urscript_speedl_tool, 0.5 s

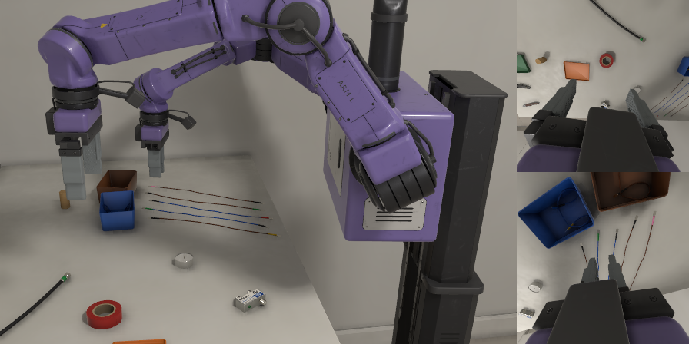R -240 547 1349, -1 100 0, 5 0 100, 22. L -272 370 871, 0 100 0, -2 0 100, 94. Base. Camera 652, 1 38 93, 100 -2 0

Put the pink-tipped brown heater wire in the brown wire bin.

speedl(in_tool([-0.138, 0.152, 0.059, 0.00, 0.00, 0.40]), a=5) # right
rq_move(194) # right
speedl(in_tool([0.000, 0.000, 0.000, 0.00, 0.00, 0.00]), a=5) # left
rq_move(0) # left
set_base([0.000, 0.000, 0.000])
